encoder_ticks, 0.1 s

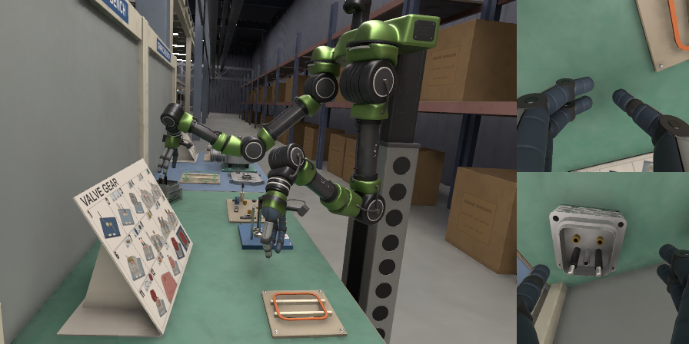R joints -2 40 77 -44 -113 -90, 697 -270 155, 17 -2 -99, 23 97 2, 117, tips 0 -67 146, 12 66 147, -12 66 147. L joints 22 -13 136 -23 -90 -149, 358 381 79, 0 0 -100, 50 87 0, 20, tips 0 19 145, 12 -18 146, -12 -18 147. Torso joints 598. Base. Camera 517 1180 437, -14 -97 -19, -99 13 6
2022,2505,2919,1550,767,1028,117,0,-67,146,12,66,147,-12,66,147,2300,1901,3601,1783,1028,351,20,0,19,145,12,-18,146,-12,-18,147,598,0,0,2048

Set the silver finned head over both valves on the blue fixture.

2052,2576,2781,1573,760,1126,117,0,-67,146,12,67,147,-12,67,147,2300,1901,3601,1783,1028,350,20,0,19,146,12,-18,146,-12,-18,147,598,0,0,2048
